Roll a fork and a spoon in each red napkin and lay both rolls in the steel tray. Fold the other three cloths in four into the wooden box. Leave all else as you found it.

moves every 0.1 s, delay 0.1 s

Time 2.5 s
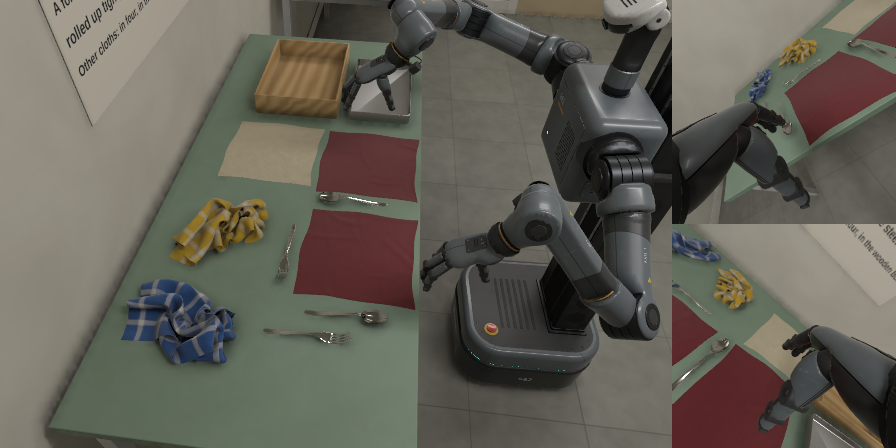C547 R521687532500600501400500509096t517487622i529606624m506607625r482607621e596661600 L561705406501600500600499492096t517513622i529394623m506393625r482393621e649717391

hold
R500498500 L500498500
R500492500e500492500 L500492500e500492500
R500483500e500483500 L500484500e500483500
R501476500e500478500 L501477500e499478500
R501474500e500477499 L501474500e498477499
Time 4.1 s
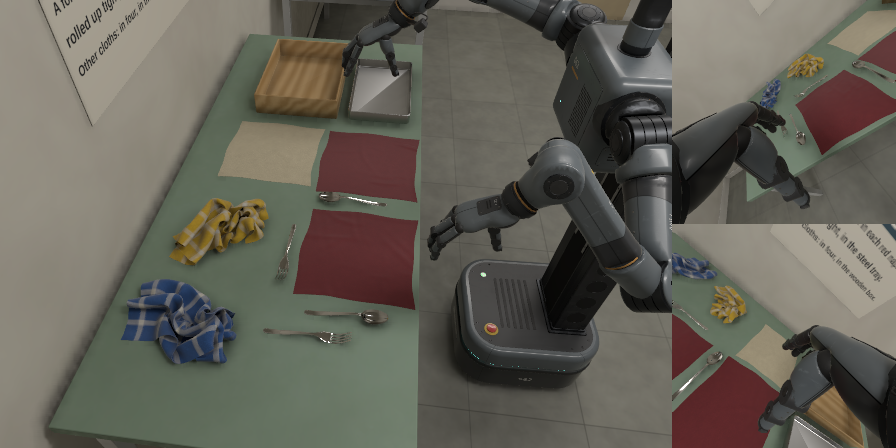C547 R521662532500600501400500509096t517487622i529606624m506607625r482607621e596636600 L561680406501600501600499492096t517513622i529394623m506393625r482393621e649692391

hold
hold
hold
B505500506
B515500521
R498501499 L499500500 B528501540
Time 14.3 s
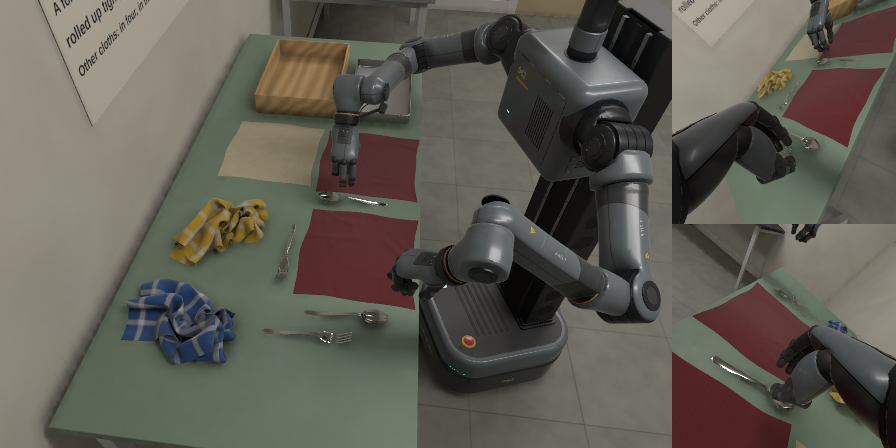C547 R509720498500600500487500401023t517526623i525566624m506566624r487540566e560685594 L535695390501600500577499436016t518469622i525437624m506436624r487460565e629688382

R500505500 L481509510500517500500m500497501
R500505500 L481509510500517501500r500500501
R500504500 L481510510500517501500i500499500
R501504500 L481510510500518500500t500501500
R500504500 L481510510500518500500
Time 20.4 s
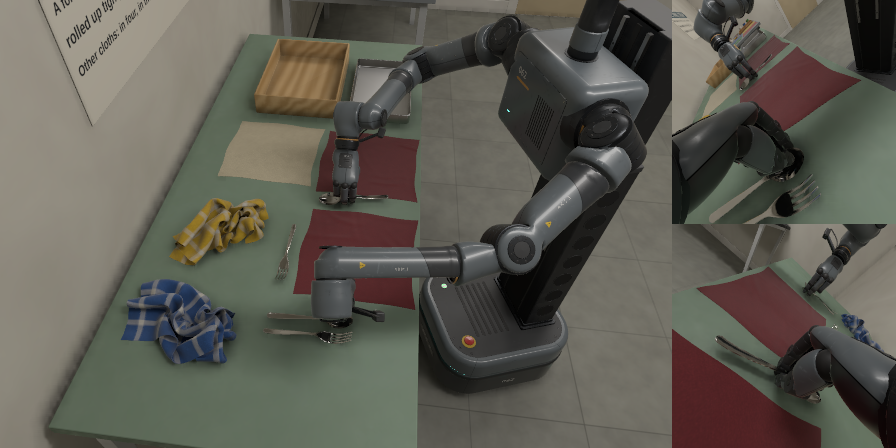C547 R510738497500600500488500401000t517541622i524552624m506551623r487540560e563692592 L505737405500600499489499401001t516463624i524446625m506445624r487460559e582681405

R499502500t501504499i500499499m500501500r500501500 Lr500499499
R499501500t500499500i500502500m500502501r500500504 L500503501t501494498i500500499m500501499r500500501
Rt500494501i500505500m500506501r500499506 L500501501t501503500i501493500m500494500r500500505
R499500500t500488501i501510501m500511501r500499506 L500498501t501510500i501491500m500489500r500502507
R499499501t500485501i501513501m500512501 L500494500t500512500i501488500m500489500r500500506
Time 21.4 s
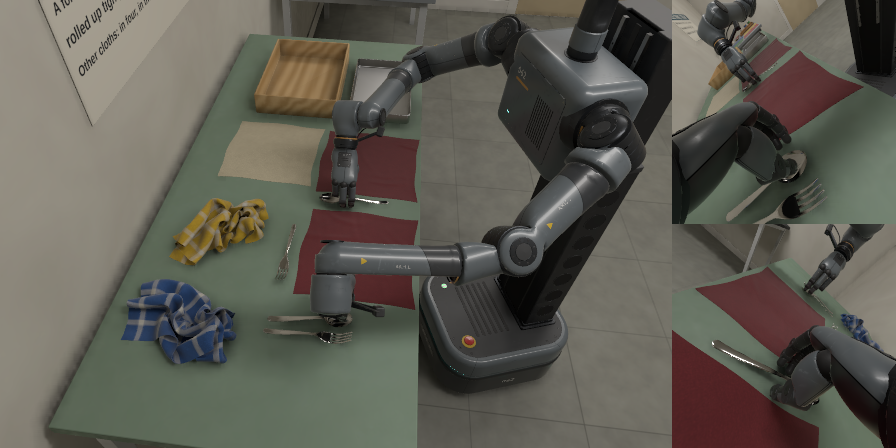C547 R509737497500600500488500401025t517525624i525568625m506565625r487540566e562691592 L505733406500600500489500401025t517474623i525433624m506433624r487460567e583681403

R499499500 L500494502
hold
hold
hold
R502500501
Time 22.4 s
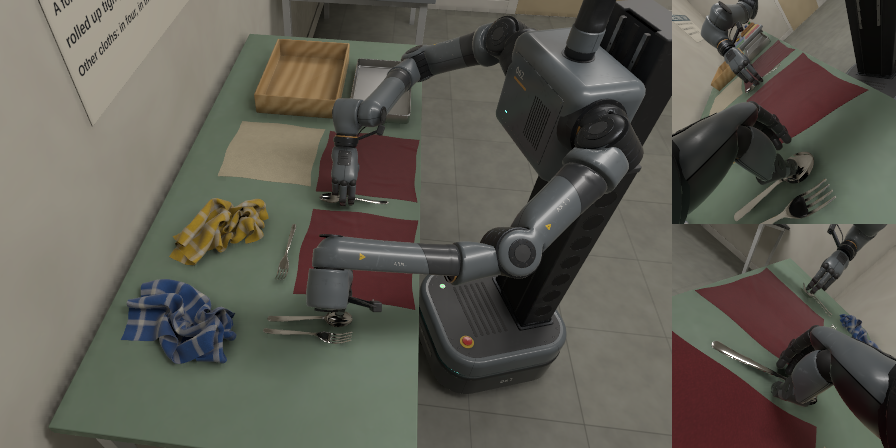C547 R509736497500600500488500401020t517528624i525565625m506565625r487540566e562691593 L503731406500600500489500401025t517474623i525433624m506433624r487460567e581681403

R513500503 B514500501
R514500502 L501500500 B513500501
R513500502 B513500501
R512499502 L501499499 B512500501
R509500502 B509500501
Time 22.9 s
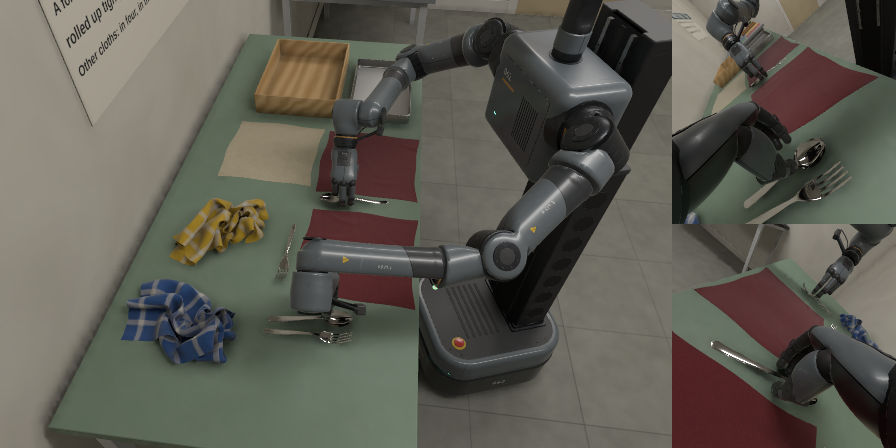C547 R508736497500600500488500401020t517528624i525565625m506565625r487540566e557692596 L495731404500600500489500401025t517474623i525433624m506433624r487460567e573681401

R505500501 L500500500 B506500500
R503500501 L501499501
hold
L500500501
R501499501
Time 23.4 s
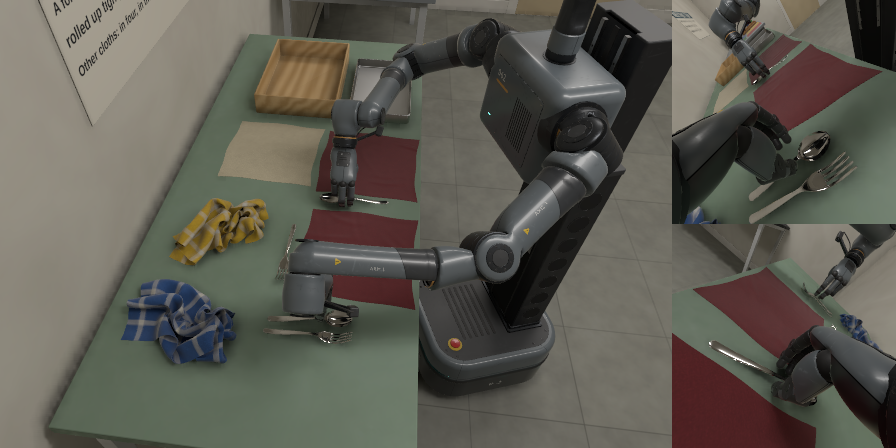C547 R508736497500600500488500401020t517528624i525565625m506565625r487540566e556692596 L493730404500600500489500401025t517474623i525433624m506433624r487460567e571681400

R500500501
hold
hold
R500500500500498500500 L498501499500499500500t500499500m500501500
R500500501500496500500 L496502498500497500500t500498500
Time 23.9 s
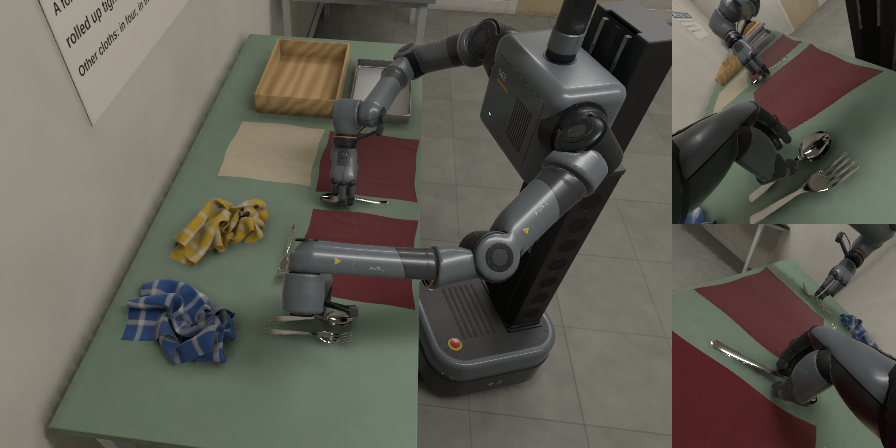C547 R508736497500600500488500401020t517528624i525565625m506565625r487540566e557692596 L493731404500600500489500401025t517474623i525433624m506433624r487460567e571681400

R500500501500495500500 L494503498500495500500t500494499i500502499m500502499r500500499
R500499501500494500500 L493504498500494500500t500499500i500499500m500500501r500499500
R500499501500494500500 L493504498500495501500t500497500i500501500m500502500
R500500501500495500500 L495505498500496501500t501495499i500503500m500503499r500500497
L497507498t500502501i500500501m500501500r500501500
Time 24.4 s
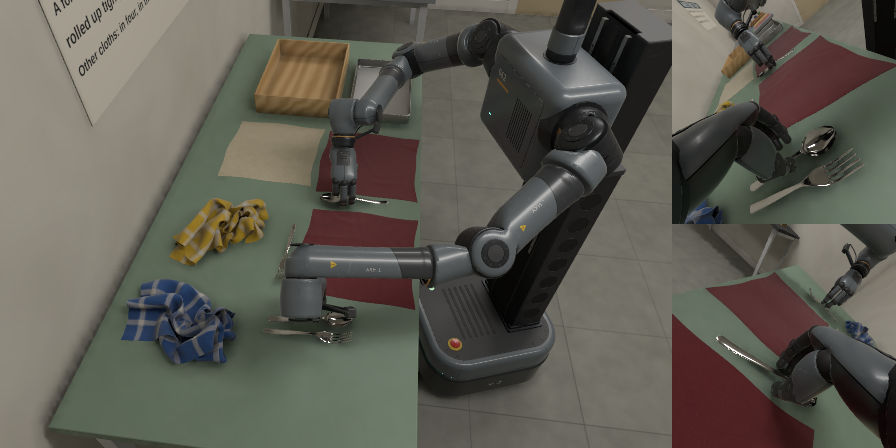C547 R508736498500600500499500400020t517528624i525565625m506565625r487540566e555690596 L489733403500600500498500400019t517470623i525433624m506435624r487459566e569680402

L499508499t500503501i500501501
L500507500r500500502
L500505501t500501500
hold
hold
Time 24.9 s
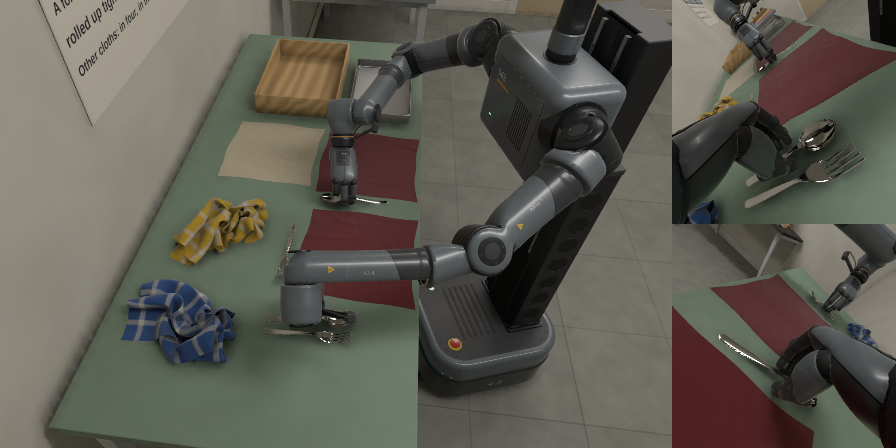C547 R508736498500600500500500400020t517528624i525565625m506565625r487540566e555690596 L489736403500600500499500400020t517472624i525435625m506435625r487460567e568680403

hold
hold
L501500499
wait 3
Rt500504500i500495500m500494500 Lt500495500i499507500m500505500
hold
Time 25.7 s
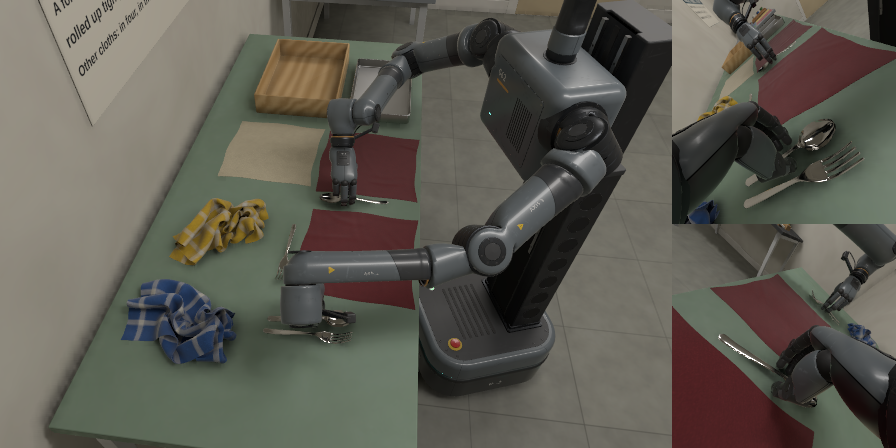C547 R509736498500600500500500400020t517529624i525565625m506565625r487540566e555690596 L489736402500600500499500400020t517472624i525436625m506435625r487460567e568680403

Rt500504500i500495500m500494500 Lt500495500i499507499m500505500
Rt500504500i500495500m500494500 Lt500495500i499507499m500505500
Rt500504500i500495500m500494500 Lt500495500i499506500m500505500
Rt500504500i500495500m500494500 Lt500495500i500505500m500506500
Rt500505500i499495500m500495499 Lt500500499i500500499m500506500
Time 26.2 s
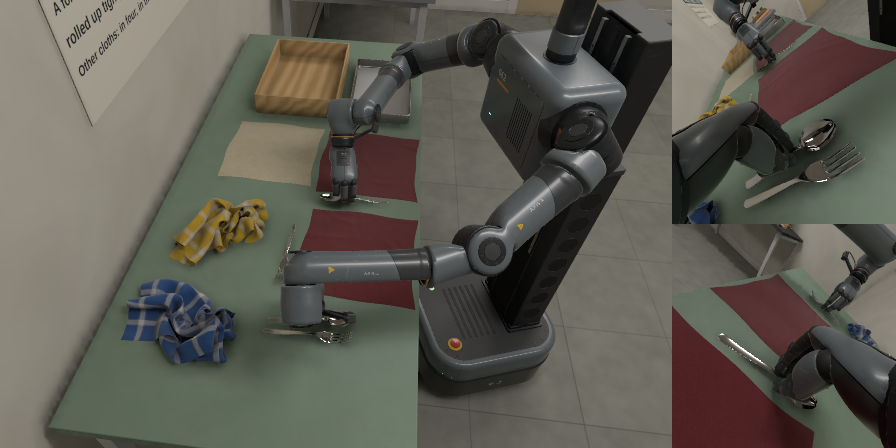C547 R509736498500600500500500400005t517534624i524558625m506556625r487540566e555690596 L489736402500600500499500400004t517465624i524445625m506443625r487460567e568680403

Rt500501500i500499500m500498499 Lt500495498i500503498m500501498
Rt500506498i500498499m500497498 Lt501491497i500505498m500501498r500500497
Rt501510496i500497498m500496497r500500497 Lt501492498i500504499
Rt501511496i500495498m500495497 Lr500500497
Rr500500497 Lr500500497
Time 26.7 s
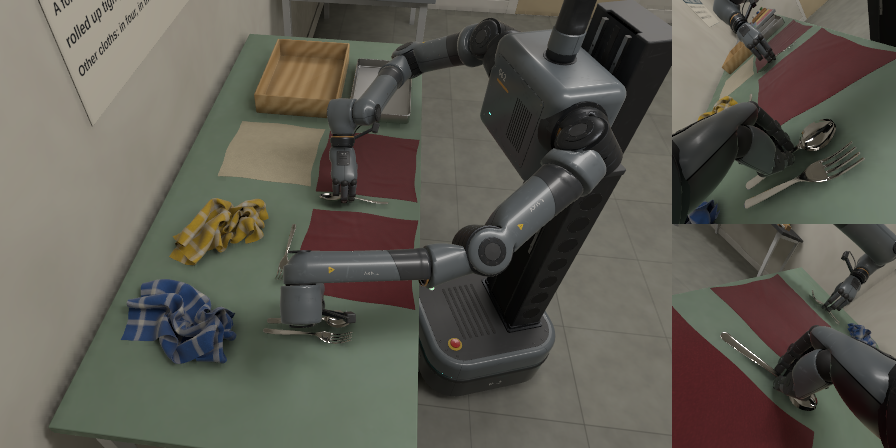C547 R509736498500600500500500400001t517536623i524556625m506553625r487540564e555690596 L489736402500600500499500400000t517463623i524446625m506446624r487460564e568680403

Rt501510497i500494498m500494498r500500497
Rr500500497 Lr500499498
Rt500503499i500498499m500498499r500500497
Rr500500497
Rt500504499i500497499
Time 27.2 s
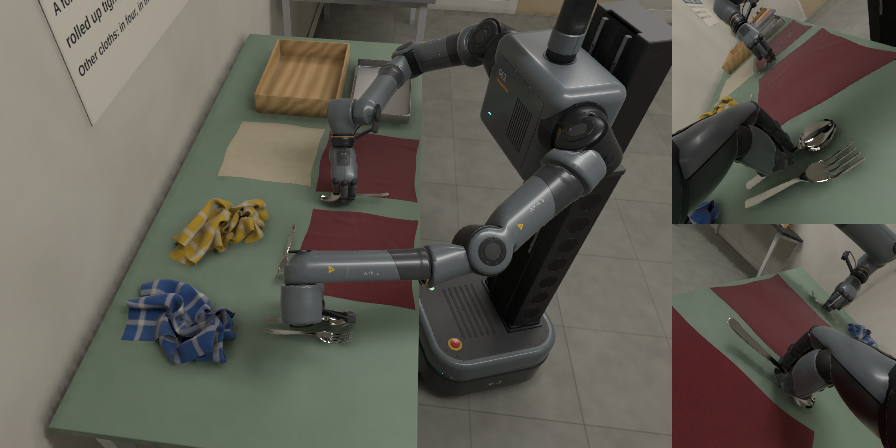C547 R509736498500600500500500400000t517541622i524553624m506549623r487540560e555690596 L489736402500600500499500400000t517462623i524446625m506446624r487459561e568680403

R500498500r500501498 L500500500
R500497500 L500498500
R500495500m500498499r500501499 L501495500
R500493500r500502499 L501493500t501496499i500505499
R500491500 L500492500t500497499i500503499m500501499r500500499
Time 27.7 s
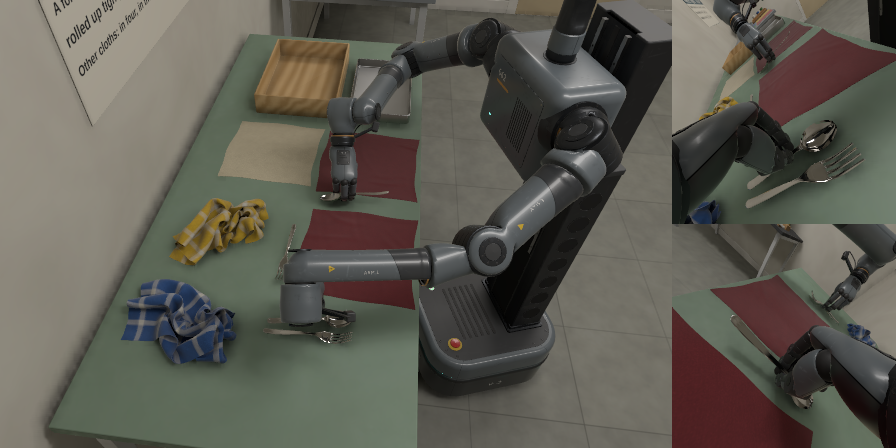C547 R509735498500600500500500400000t517541622i524553624m506550623r487541557e555690596 L489735402500600500499500400000t517459622i524448624m506447624r487459561e569680402

R500490500t500501500i500498500m500499500 L500491500t500496499i500504499
R500491500t500499500i500499500m500500501r500500501 L500491500t501494498i500504498m500502499r500499498
R500491500t500501500r500499502 L500491500t501493498i500505498r500499498
R500492500m500499500r500499502 L500492500m500502500r500499498
R500494500r500499502 L500494500r500499498
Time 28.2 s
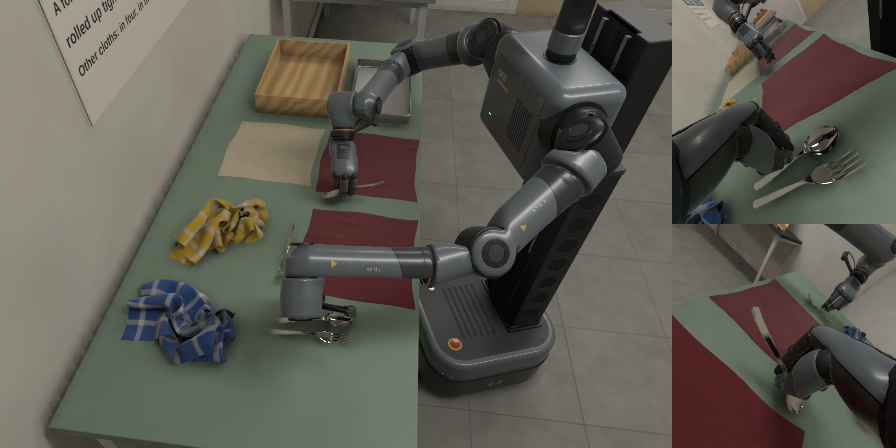C547 R508730498500600500500500400000t517540623i524553624m506550624r487542558e554688596 L489730402500600500499500400000t517459622i524448624m506448623r487458559e569679401

R500496500 L500496500t501497499i500504499m500501500r500499498
Ri500498499 Lt501500500i500502500m500499501r500500499
Lr500501502
Li500503499r500501503
Lr500501503
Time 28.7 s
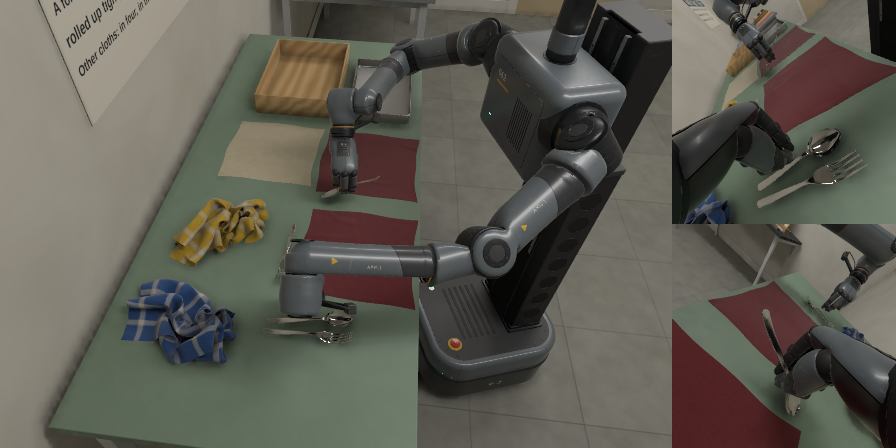C547 R508729498500600500500500400000t517540623i524553624m506550624r487541559e554688596 L489729402500600500499500400000t517460623i524448625m506448624r487458558e569679401

R500501500 Lr500501502
R500503500r500500501
R500506500 Lr500500501
R501508500
R501509500
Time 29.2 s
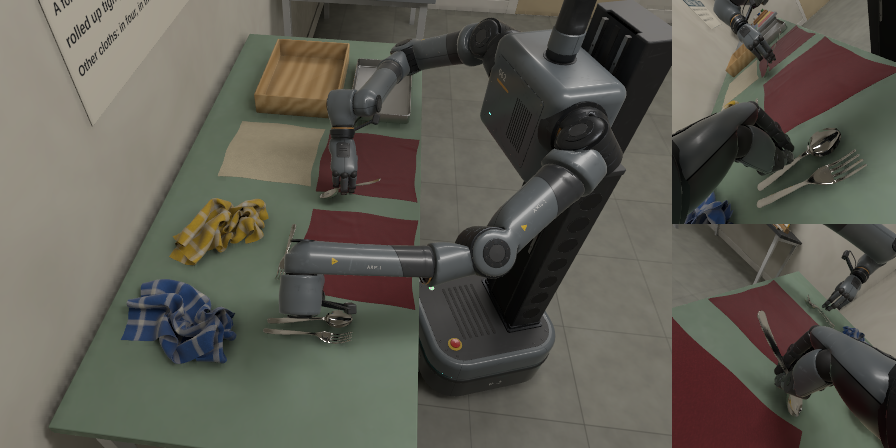C547 R508730498500600500500500400000t517540623i524553624m506550624r487541560e554688596 L489729402500600500499500400000t517460623i524449625m506448624r487459561e569679401

R500510500
R500510500i500498500m500499499
R500509500t500502499r500500499
R500508500
R500506500t500503499m500498499
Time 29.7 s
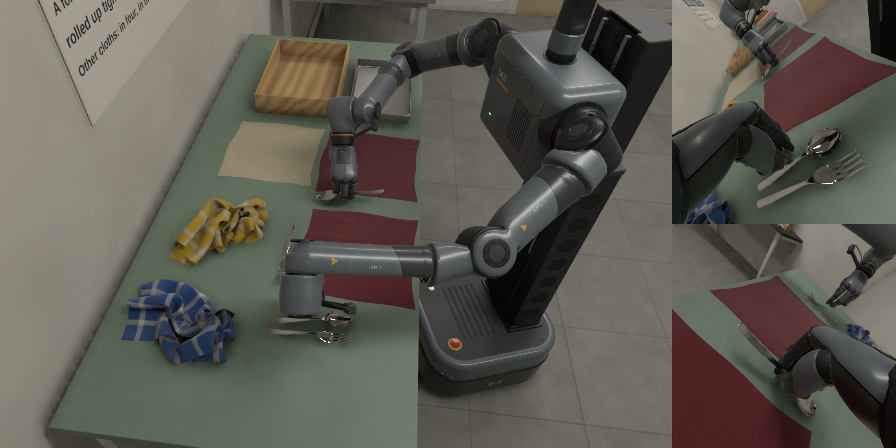C547 R508736498500600500500500400000t517540623i524553625m506550624r487541560e555690596 L489729402500600500499500400000t517460623i524449625m506448624r487459561e569679401

R501504500
Rr500501499
hold
Rt501504499
Ri500497499
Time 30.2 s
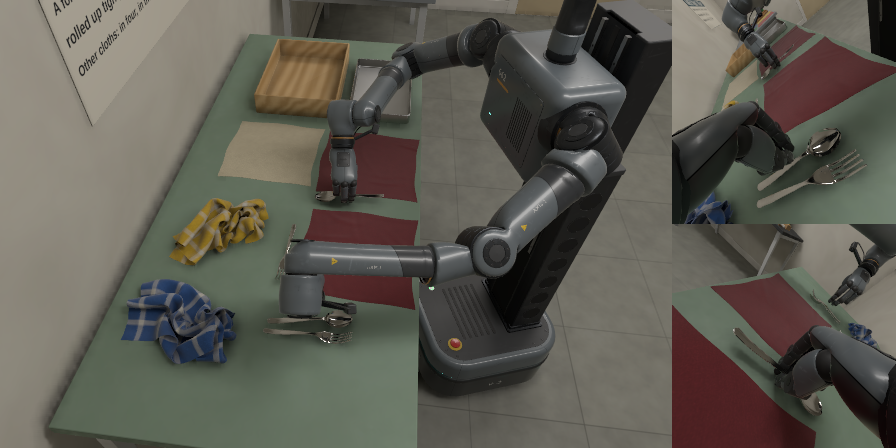C547 R509737498500600500500500400000t517541623i524553625m506549623r487542559e555691595 L489729402500600500499500400000t517460623i524449625m506448624r487459561e569679401

Rt500502499i500499499m500501500
Rt500496500i500505500m500507501r500499503
Rt500489501i501511501m500513501r500498507
Rt500487501i501511501m500515501r500498507
Ri501508500
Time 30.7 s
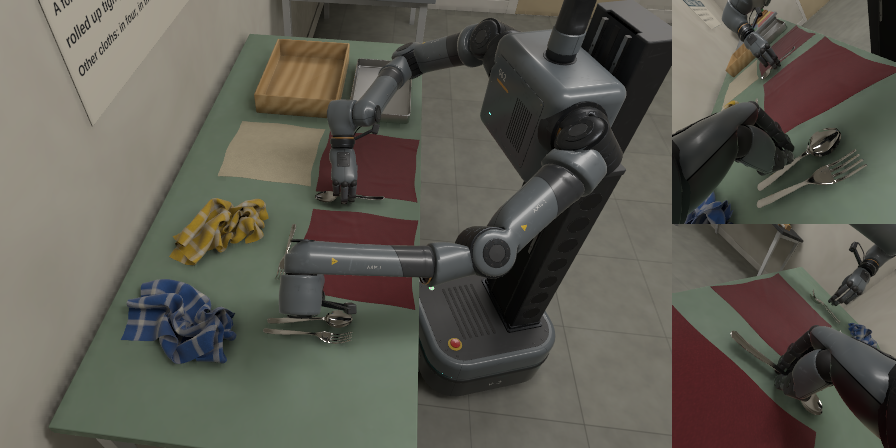C547 R509737498500600500500500400009t517534623i525560625m506559624r487540564e555691596 L489729402500600500499500400000t517460623i524449625m506448624r487459561e569679401

Rr500500502
hold
hold
hold
hold
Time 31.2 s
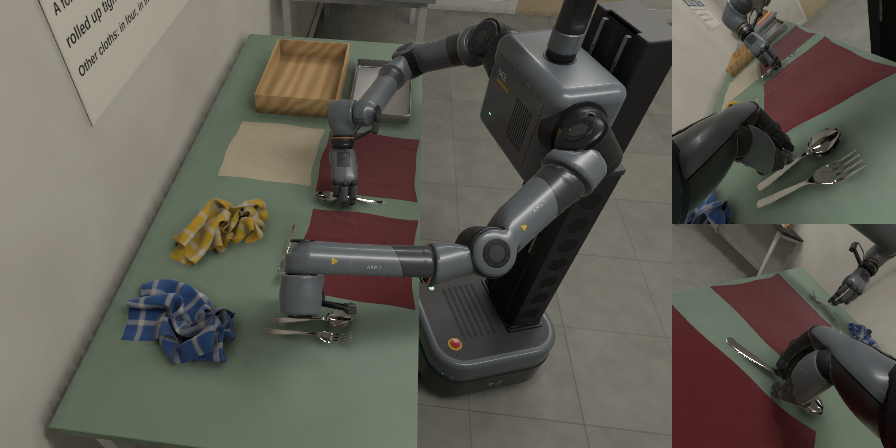C547 R509737498500600500500500400022t517527623i525566625m506566625r487540567e555691596 L489729402500600500499500400000t517460623i524449625m506448624r487459561e569679401

R499497500
R498493500500501500500
R498489500
R498486500500502500500
R498487500
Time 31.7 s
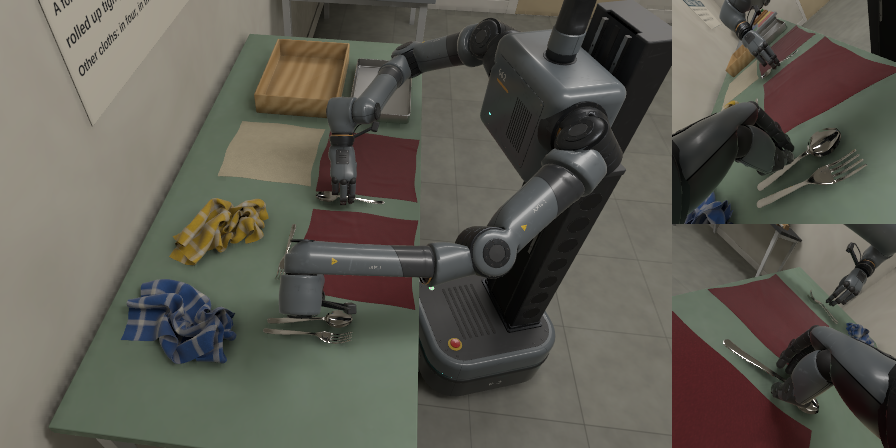C547 R508734498500600500499500400022t517527623i525566625m506566625r487540567e554689596 L489729402500600500499500400000t517460623i524449625m506448624r487459561e569679401

R498491501500501500500
R499495501500501500500
hold
R500500500
hold
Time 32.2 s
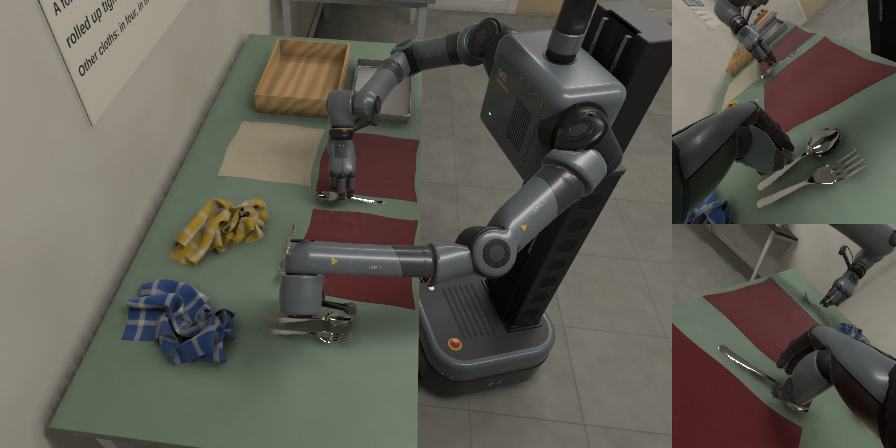C547 R507730498500600500497500400022t517527623i525566625m506566625r487540567e554689596 L489729402500600500499500400000t517460623i524449625m506448624r487459561e569679401

Ri500501500
Rt500496501i501506501m500496498
Rt500484503i502519503m500485486
Rt500472501i503529501m500477467
Rt500467497i503528498m500484458
Rt500475496i502520496m500494471
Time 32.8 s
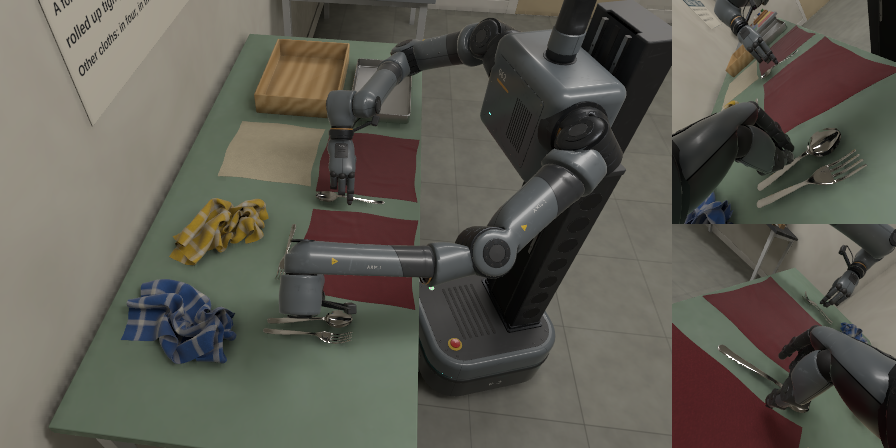C547 R507730498500600500497500400045t517506626i528591627m506545599r487540567e554689596 L489729402500600500499500400000t517460623i524449625m506448624r487459561e569679401

Rm500499487
Rm500500495
Rm500501496
Li500502499
Lt500503501i500494502m500503497
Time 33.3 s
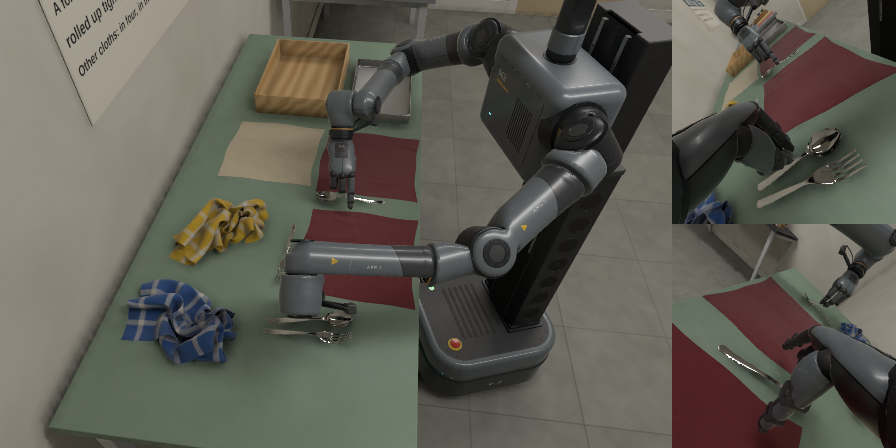C547 R507731498500600500497500400071t517487622i529605624m506544575r487540567e554689596 L489729402500600500499500400000t517460623i524449625m506448624r487459561e569679401

Lt500518503i502479504m500510485r500501501
Lt498538502i503464503m500512467r500501503
Lt500544499i504455497m500505460r500501505
Lt501533496m500497470
Lt502518496i502483496r500500503
